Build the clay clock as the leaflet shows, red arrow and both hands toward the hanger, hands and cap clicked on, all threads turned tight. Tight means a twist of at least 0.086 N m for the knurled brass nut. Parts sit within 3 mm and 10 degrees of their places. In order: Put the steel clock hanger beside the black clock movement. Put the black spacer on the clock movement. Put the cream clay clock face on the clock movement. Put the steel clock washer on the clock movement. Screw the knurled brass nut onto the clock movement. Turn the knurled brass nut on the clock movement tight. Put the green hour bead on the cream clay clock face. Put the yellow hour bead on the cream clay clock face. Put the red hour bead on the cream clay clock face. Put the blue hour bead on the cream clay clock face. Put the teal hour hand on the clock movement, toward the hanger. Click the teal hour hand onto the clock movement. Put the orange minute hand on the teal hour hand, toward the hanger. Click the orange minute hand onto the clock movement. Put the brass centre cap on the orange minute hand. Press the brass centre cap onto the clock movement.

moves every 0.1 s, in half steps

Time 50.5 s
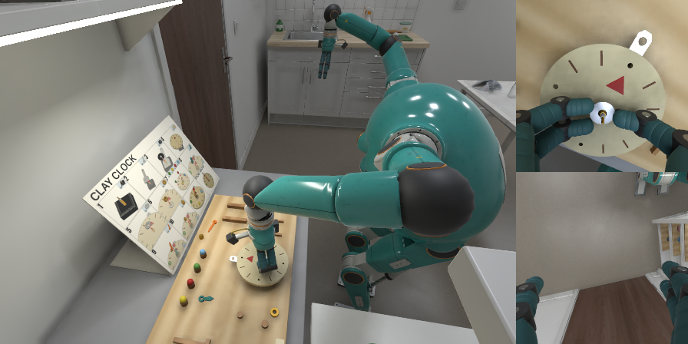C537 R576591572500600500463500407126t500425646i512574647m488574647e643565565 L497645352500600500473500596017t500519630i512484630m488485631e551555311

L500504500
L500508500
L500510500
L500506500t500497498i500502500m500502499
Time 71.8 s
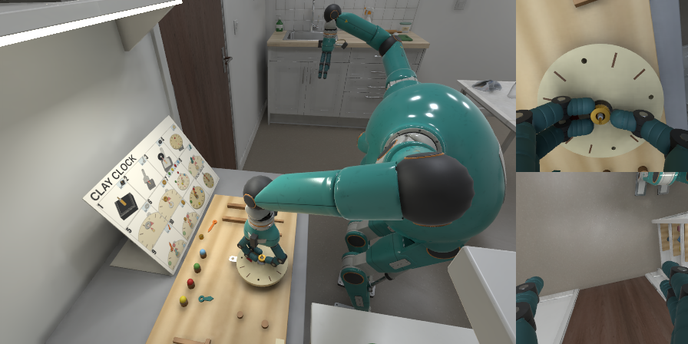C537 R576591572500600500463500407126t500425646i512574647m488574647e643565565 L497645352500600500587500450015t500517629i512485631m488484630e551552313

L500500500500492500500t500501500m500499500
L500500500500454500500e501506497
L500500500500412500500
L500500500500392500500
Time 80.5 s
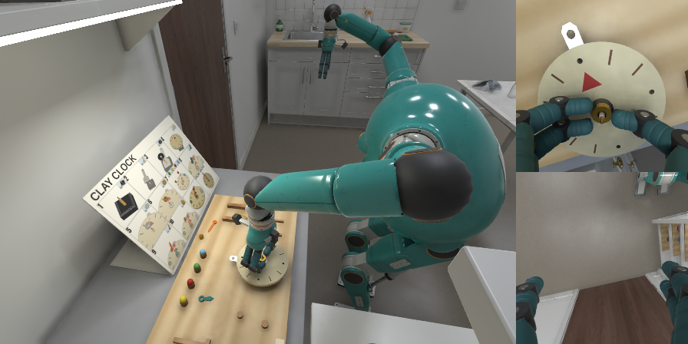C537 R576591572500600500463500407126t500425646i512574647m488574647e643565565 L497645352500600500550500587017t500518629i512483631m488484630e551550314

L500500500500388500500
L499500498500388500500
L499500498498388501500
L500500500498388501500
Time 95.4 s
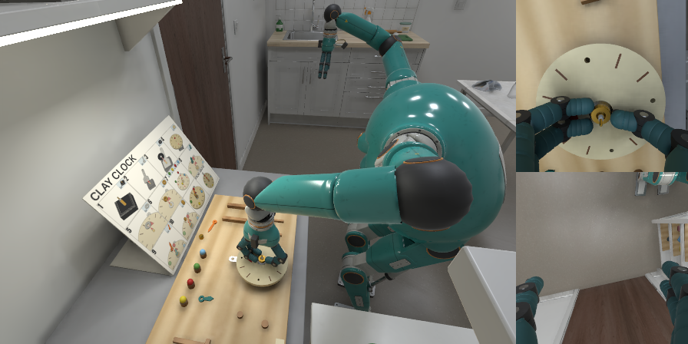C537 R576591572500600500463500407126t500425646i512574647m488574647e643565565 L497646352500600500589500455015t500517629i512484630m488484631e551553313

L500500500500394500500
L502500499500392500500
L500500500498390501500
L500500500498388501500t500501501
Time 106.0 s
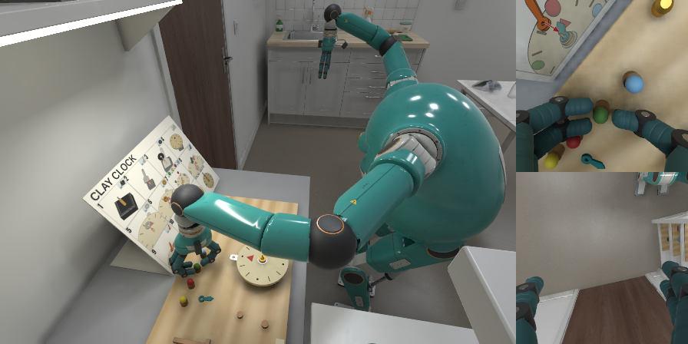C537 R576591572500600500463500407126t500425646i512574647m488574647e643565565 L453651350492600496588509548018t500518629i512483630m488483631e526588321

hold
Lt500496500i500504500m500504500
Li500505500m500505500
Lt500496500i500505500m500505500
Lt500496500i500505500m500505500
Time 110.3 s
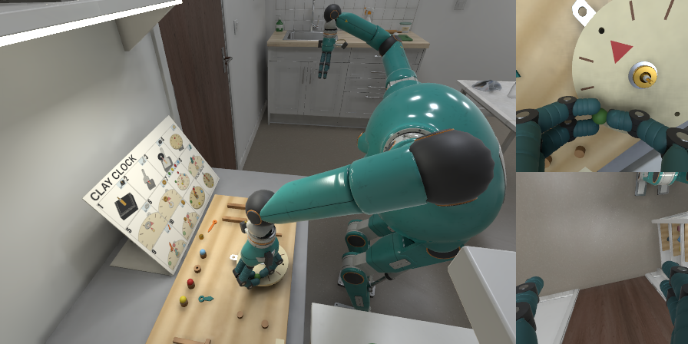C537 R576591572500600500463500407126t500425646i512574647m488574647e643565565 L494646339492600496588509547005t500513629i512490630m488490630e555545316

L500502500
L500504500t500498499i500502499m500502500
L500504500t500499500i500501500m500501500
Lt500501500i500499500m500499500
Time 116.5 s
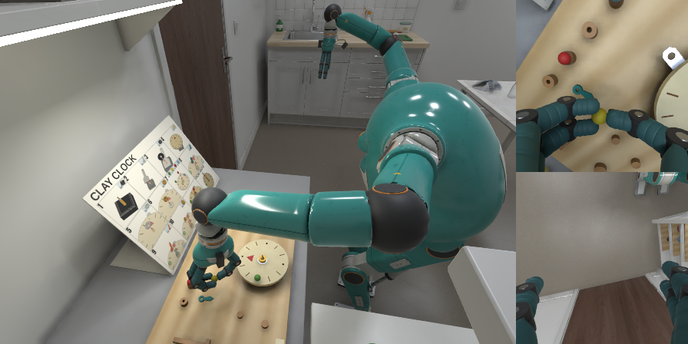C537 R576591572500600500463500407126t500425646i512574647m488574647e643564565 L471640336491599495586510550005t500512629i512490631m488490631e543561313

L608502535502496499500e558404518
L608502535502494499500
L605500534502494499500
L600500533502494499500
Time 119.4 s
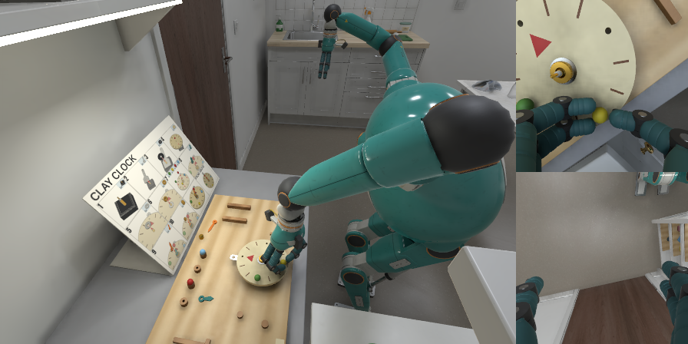C537 R576591572500600500463500407126t500425646i512574647m488574647e643565565 L510646349493600495583509554014t500517630i512485631m488485631e559536320

Lt500502500
hold
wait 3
L498478501
L492458498
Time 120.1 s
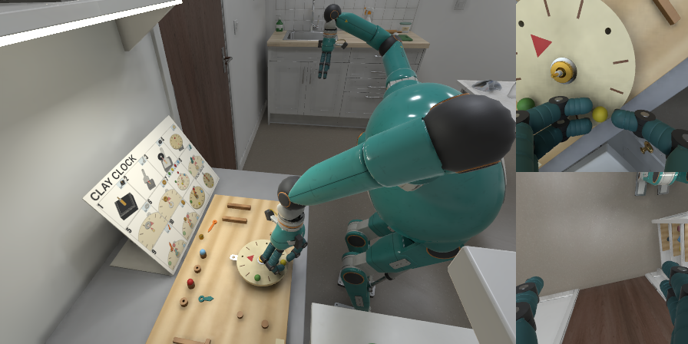C537 R576591572500600500463500407126t500425646i512574647m488574647e643565565 L510644349493600495583509555018t500518630i512483631m488483631e561536321

L461454493
L425464489
L403482487500500500500
L396494484
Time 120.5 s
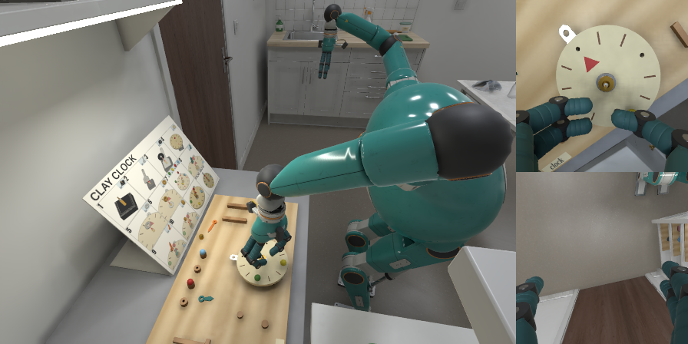C537 R576591572500600500463500407126t500425646i512574647m488574647e643565565 L499637347493600495583509555018t500518630i512483631m488483631e557540318

L395498482
L394498483
L394500483
L394502483
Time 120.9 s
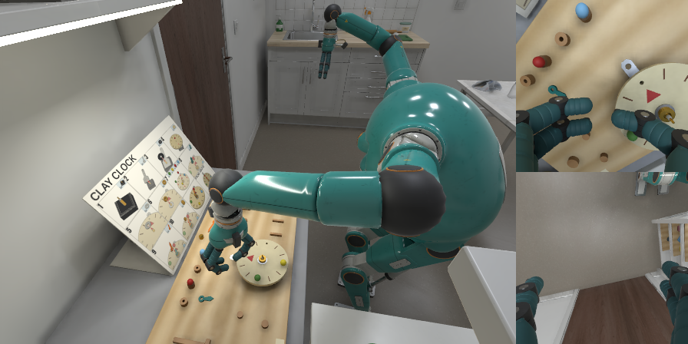C537 R576591572500600500463500407126t500425646i512574647m488574647e643565565 L474636343493600495583508555018t500518630i512483631m488483631e543561313

L398502482e431626509
L406500485
L427498491
L451500492
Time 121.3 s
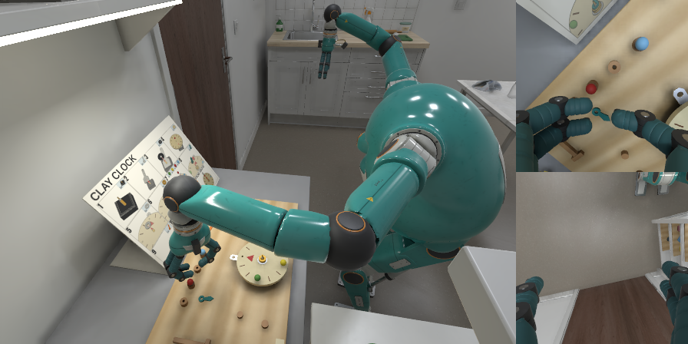C537 R576591572500600500463500407126t500425646i512574647m488574647e643565565 L456637340493600496583508555018t500518630i512483631m488483631e529583318

L474498495
L490498499
hold
hold
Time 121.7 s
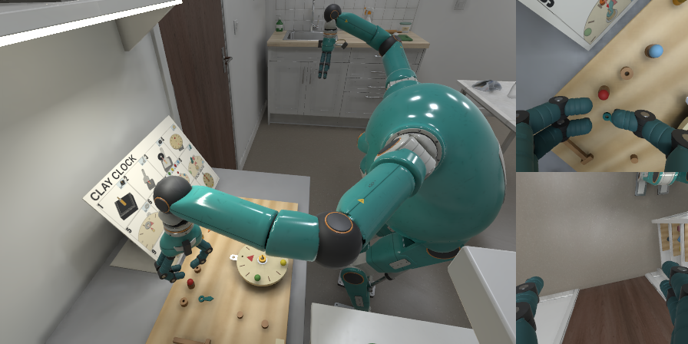C537 R576591572500600500463500407126t500425646i512574647m488574647e643565565 L451637340493600495583509555018t500518630i512483631m488483631e527585320

L500520500
L499542498
L499558498
L499558498
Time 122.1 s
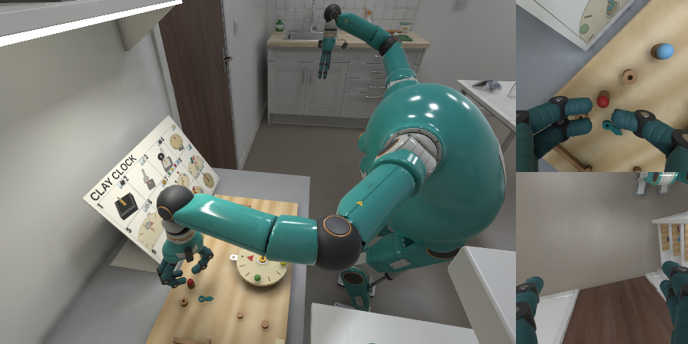C537 R576591572500600500463500407126t500425646i512574647m488574647e643565565 L451644339492600495583509555018t500518630i512483631m488483631e527587319

L500544500
L500524500
L500510500
hold
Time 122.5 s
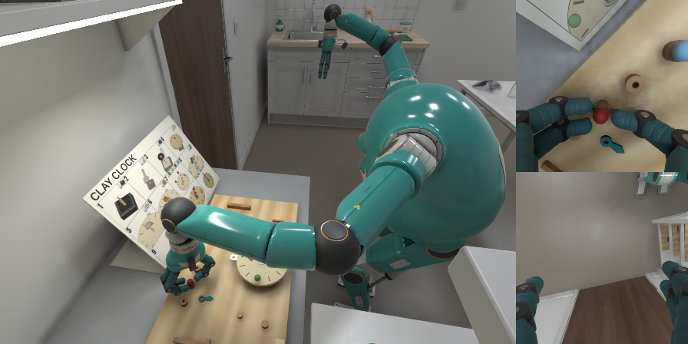C537 R576591572500600500463500407126t500425646i512574647m488574647e643565565 L451651339492600495583509555018t500518630i512483631m488483631e527590319

L500500500
Lt500495500i500504500m500505500
Lt500494500i500505500
Li500505500m500505500
Lt500496500i500505500m500505500
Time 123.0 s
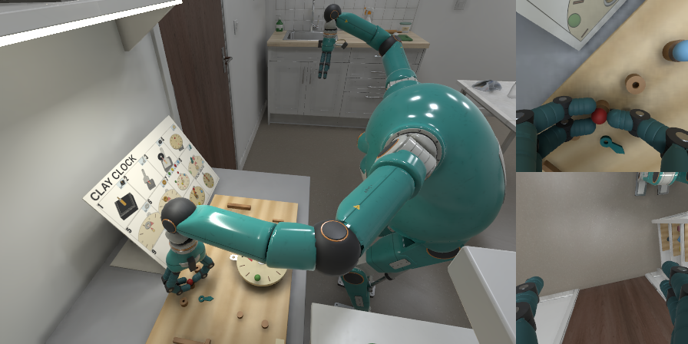C537 R576591572500600500463500407126t500425646i512574647m488574647e643565565 L451651339492600495583509555009t500513630i512487631m488487631e527590319

Lt500502500i500505500m500506500
Li500503500m500500499
Lt500499498i500501499m500501498
hold
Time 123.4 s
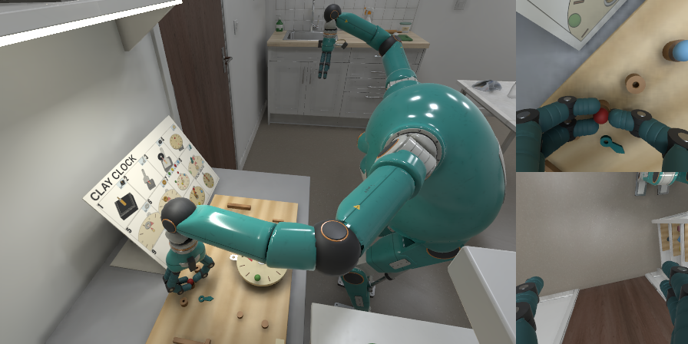C537 R576591572500600500463500407126t500425646i512574647m488574647e643565565 L451651339492600495583509555008t500515630i512490631m488490631e527590319

Lt500496499m500502500
L500504500m500501500
L500506500
L500506500i500501499
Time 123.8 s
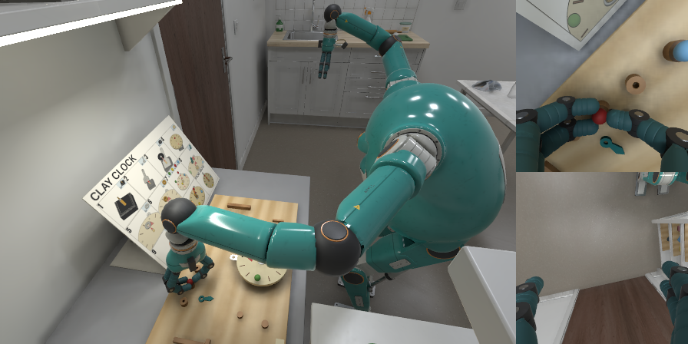C537 R576591572500600500463500407126t500425646i512574647m488574647e643565565 L451651339492600495583509555006t500512629i512489630m488489631e527590319

Lt500499499
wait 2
L500498500t500498499i500502499m500502499
L500490500
L500482500t500497499
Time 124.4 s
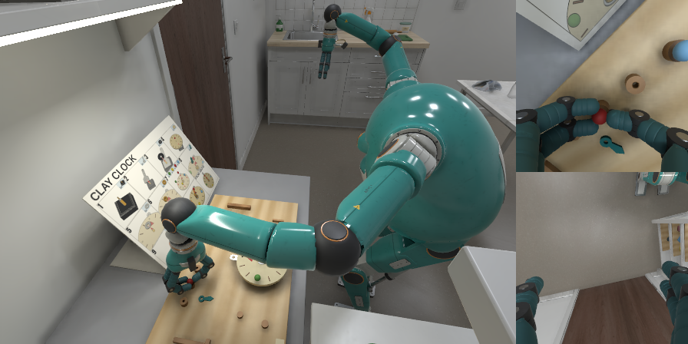C537 R576591572500600500463500407126t500425646i512574647m488574647e643565565 L451650339492600495583509555006t500513629i512489630m488490630e527590319

L501476502
L509468504
L520462509
L546466521
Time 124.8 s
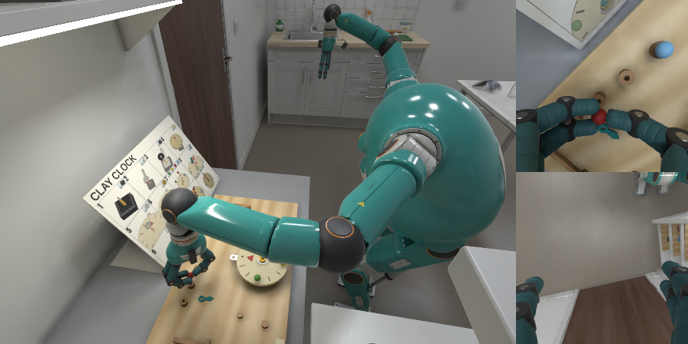C537 R576591572500600500463500407126t500425646i512574647m488574647e643565565 L453644340492600495583509555005t500512629i512489630m488490630e528586318

L570476535
L587486543
L591496545
L587500543
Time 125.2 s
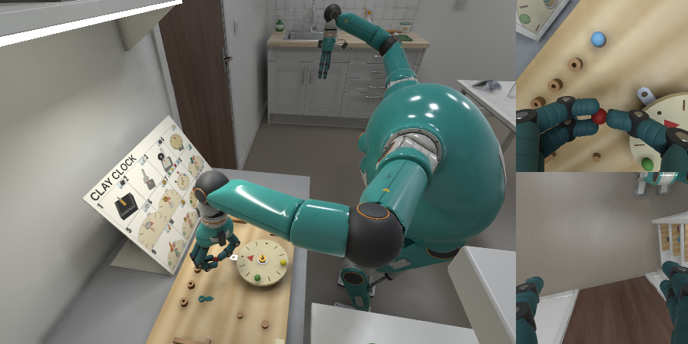C537 R576591572500600500463500407126t500425646i512574647m488574647e643565565 L470640349492599494583510555005t500512629i512489630m488490630e538572313

L577500538
L557500528
L538502519
L520502509
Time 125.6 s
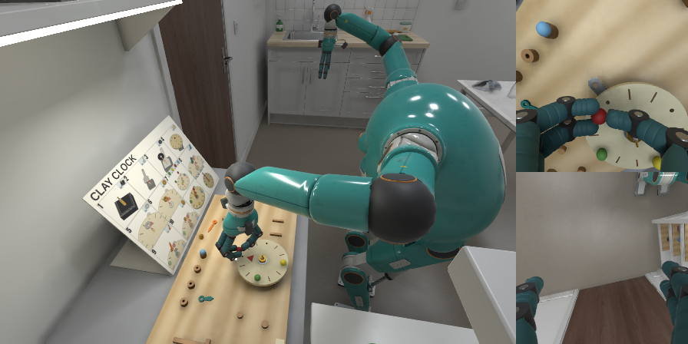C537 R576591572500600500463500407126t500425646i512574647m488574647e643565565 L483640355492600495583510555005t500512629i512489630m488490630e543560313

hold
hold
hold
L498512501
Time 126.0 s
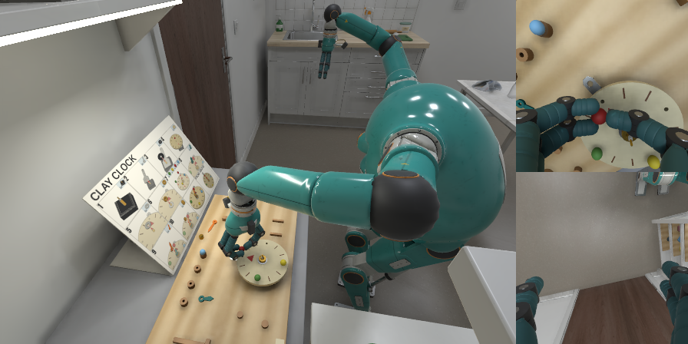C537 R576591572500600500463500407126t500425646i512574647m488574647e643565565 L484640355492600495583509555005t500512629i512489630m488490630e544559313

L498522501
L500522500
L500516500
L500512500
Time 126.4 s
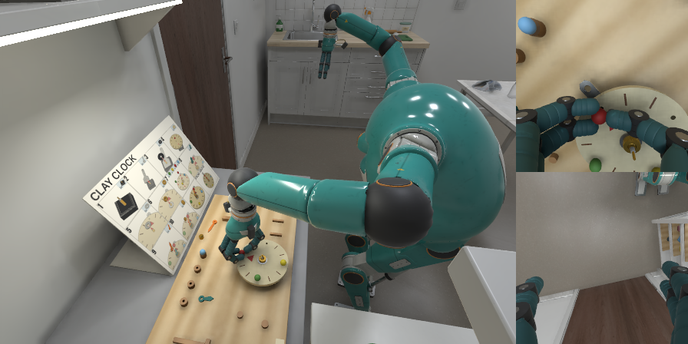C537 R576591572500600500463500407126t500425646i512574647m488574647e643565565 L484645356492600495583509555005t500512629i512489630m488490630e543562313

L500508500
L500504500
L500502500
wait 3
L500502500
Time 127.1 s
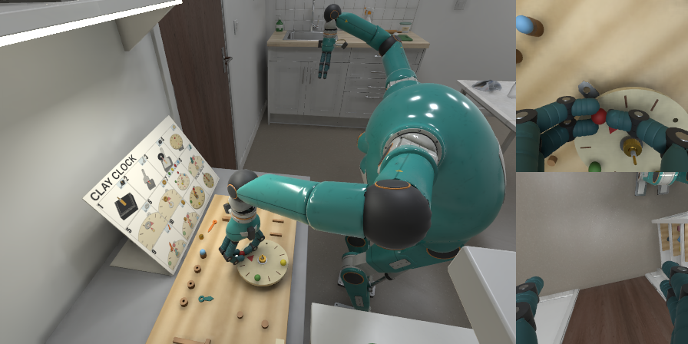C537 R576591572500600500463500407126t500425646i512574647m488574647e643565565 L484646356492600495583509555005t500512629i512489630m488490630e542563313

Lt500498499
L500502500t500499500i500501500m500501500
Lt500501500i500499500m500499500
Lt500502500i500498500m500498500
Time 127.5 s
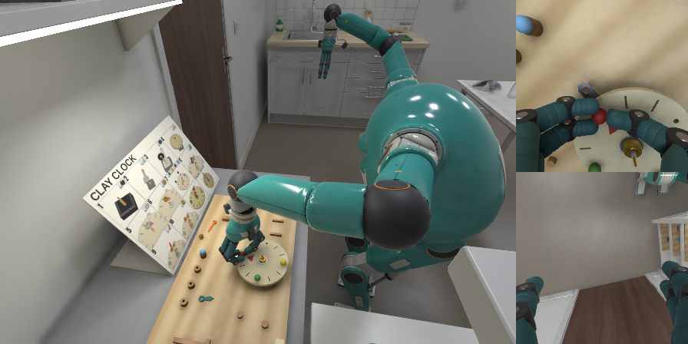C537 R576591572500600500463500407126t500425646i512574647m488574647e643565565 L484646356492600495583509555006t500513629i512489630m488489631e542563313

Lt500504500i500496500m500496500
Lt500504500i500495500m500495500
hold
Lt500502500
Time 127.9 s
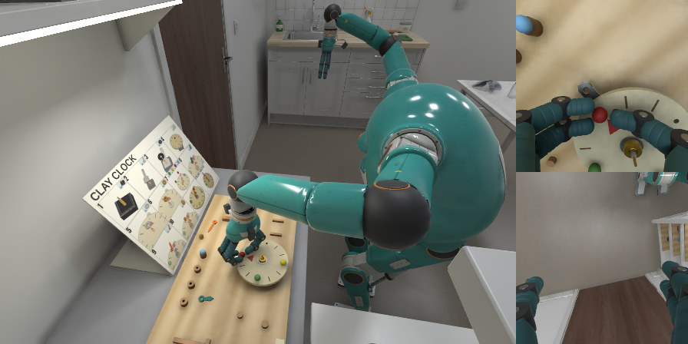C537 R576591572500600500463500407126t500425646i512574647m488574647e643565565 L484646356492600495583509555014t500516629i512485630m488485631e542563313

hold
Lm500499500
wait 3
L500482500
L496464500
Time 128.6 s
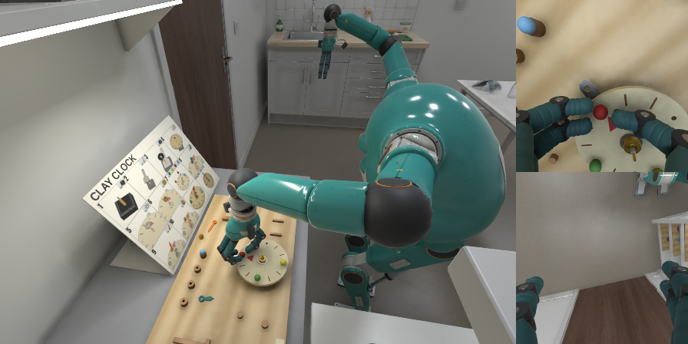C537 R576591572500600500463500407126t500425646i512574647m488574647e643565565 L483643356492600495583509555017t500518629i512483630m488483631e543562313

L474458507
L448462511
L425476515
L414490517
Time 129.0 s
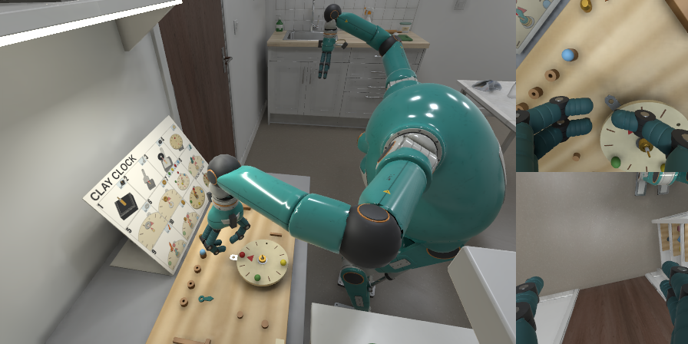C537 R576591572500600500463500407126t500425646i512574647m488574647e643565565 L471637358493600496583509555017t500518629i512483630m488483631e536575313

L418498519
L427498519
L446500514
L461502510
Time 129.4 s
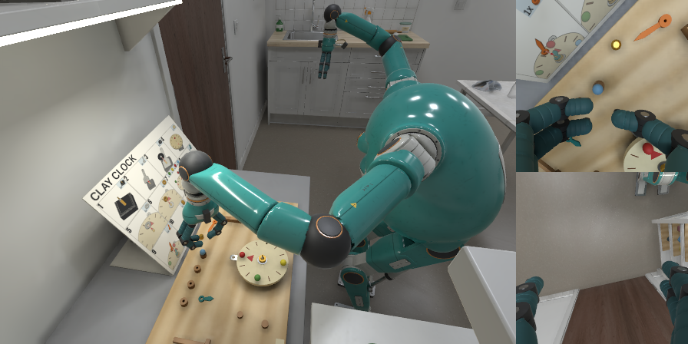C537 R576591572500600500463500407126t500425646i512574647m488574647e643565565 L457636361493600495583509555017t500518629i512483630m488483631e524589322

L480500503
L493500500
hold
hold
L500520500
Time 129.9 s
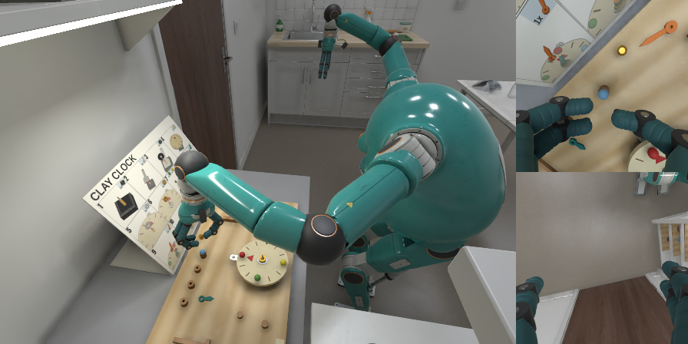C537 R576591572500600500463500407126t500425646i512574647m488574647e643565565 L456636362492600495583509555017t500518629i512483630m488483631e522590324

L497542499
L497558499
L497558499
L500544500
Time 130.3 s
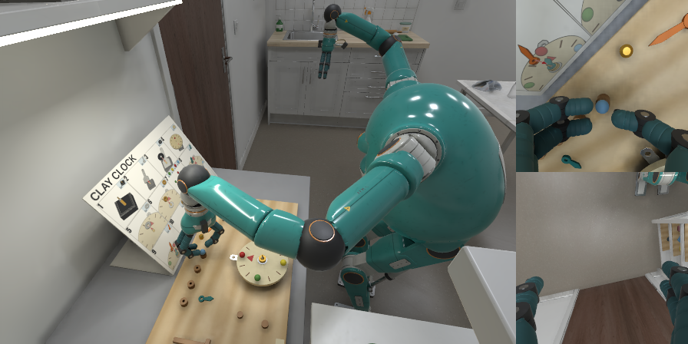C537 R576591572500600500463500407126t500425646i512574647m488574647e643565565 L455647361492600495583509555017t500518629i512483630m488483631e523594324

L501526502
L501510502
hold
hold
Lt500496500i500504500m500504500
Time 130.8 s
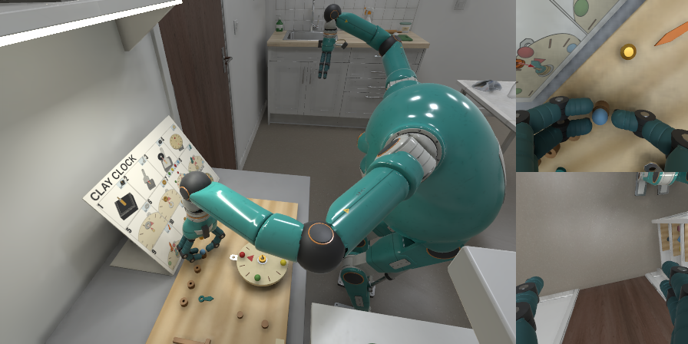C537 R576591572500600500463500407126t500425646i512574647m488574647e643565565 L455651362492600495583509555017t500518629i512483630m488483631e523596324

Lt500495500i500505500m500505500
Lt500495500m500505500
Lt500496500i500505500m500505500
Li500505500m500505500
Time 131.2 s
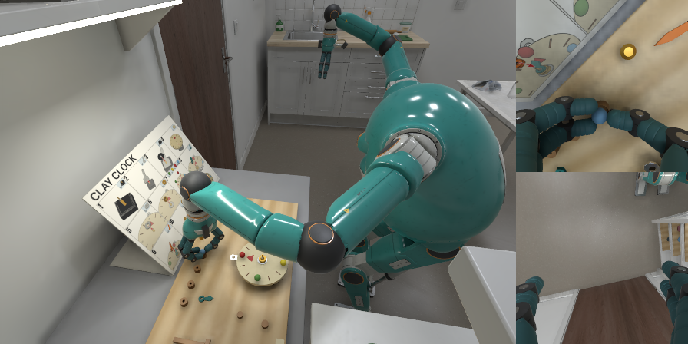C537 R576591572500600500463500407126t500425646i512574647m488574647e643565565 L455651362492600495583509555008t500513629i512488630m488488631e523595324

Lt500502500i500505500m500500499
Lt500500499i500500499m500501499
hold
L500502500t500497499i500500499m500502500
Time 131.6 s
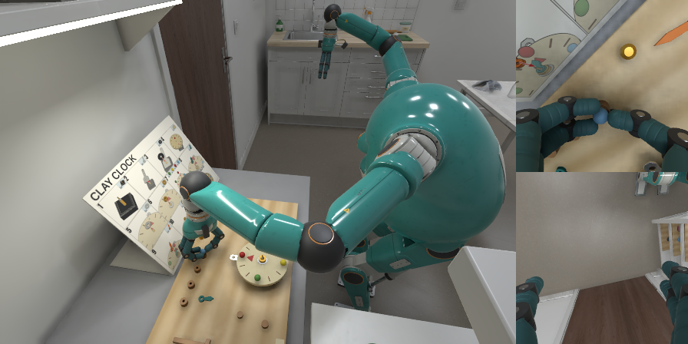C537 R576591572500600500463500407126t500425646i512574647m488574647e643565565 L455650362492600495583509555007t500514629i512490630m488489630e523595324

L500504500
L500506500
L500506500
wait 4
L499498498t500498499i500502499m500502499
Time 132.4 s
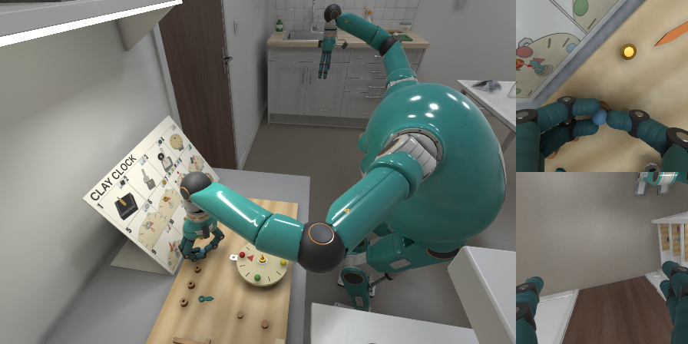C537 R576591572500600500463500407126t500425646i512574647m488574647e643565565 L455651362492600495583509555006t500512629i512490630m488490631e523596324

L499490498
L500482500
L501476502m500503499
L508470502
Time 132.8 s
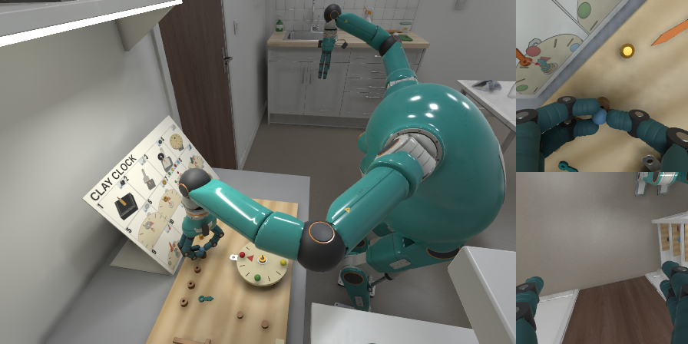C537 R576591572500600500463500407126t500425646i512574647m488574647e643565565 L455648362492600495583509555005t500512629i512490630m488490631e523594324

L520464502500502500500
L549468503
L577476507500504500500
L591486508500506500500
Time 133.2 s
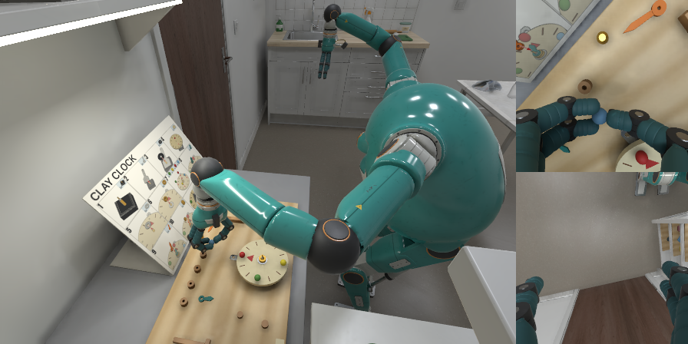C537 R576591572500600500463500407126t500425646i512574647m488574647e643565565 L463642362492600495584510554005t500512629i512490630m488490631e528587318

L597494509502506499500
L600498510502504499500
L600500510501504497500
L590500509501506497500
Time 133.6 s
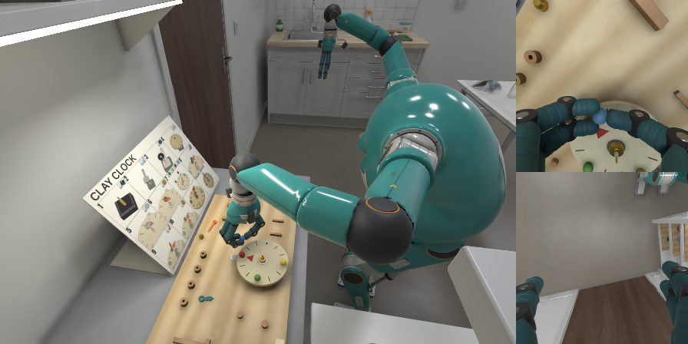C537 R576591572500600500463500407126t500425646i512574647m488574647e643565565 L486640364491599495586510550005t500512629i512490630m488490631e540567313

L580500508e546388521
L559500504502502499500
L539500502502502499500
L519500500
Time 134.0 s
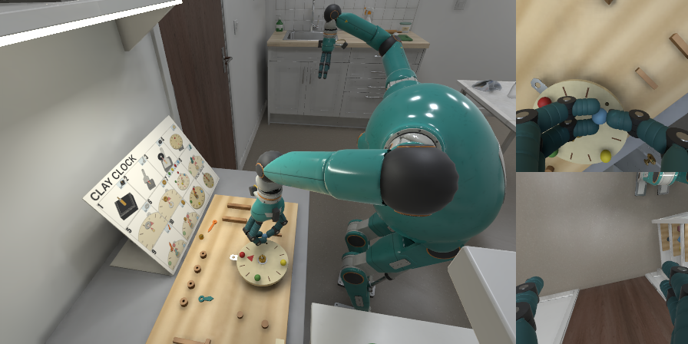C537 R576591572500600500463500407126t500425646i512574647m488574647e643565565 L499640366491600496587510548005t500512629i512490630m488490631e548550316

hold
hold
hold
L498512501
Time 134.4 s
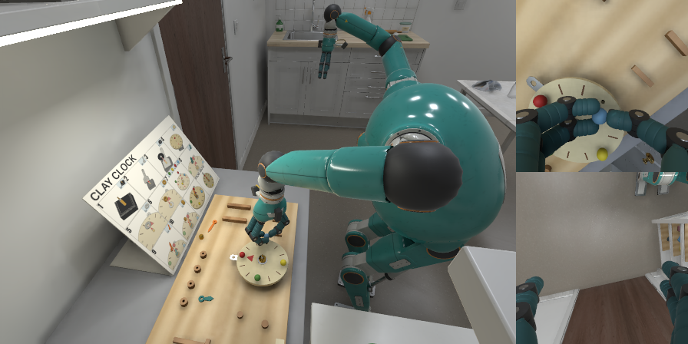C537 R576591572500600500463500407126t500425646i512574647m488574647e643565565 L500640366492600496587509548005t500512629i512490630m488490631e548549317

L498522501
L500522500
L500514500
L500510500
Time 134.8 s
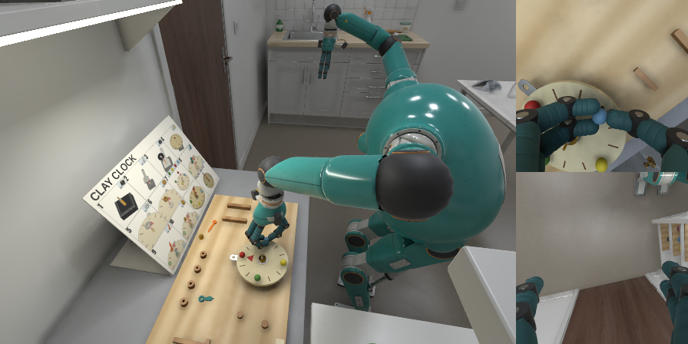C537 R576591572500600500463500407126t500425646i512574647m488574647e643565565 L500644366492600496587509548005t500512629i512490630m488490631e546552316

L500508500
L500506500
hold
hold
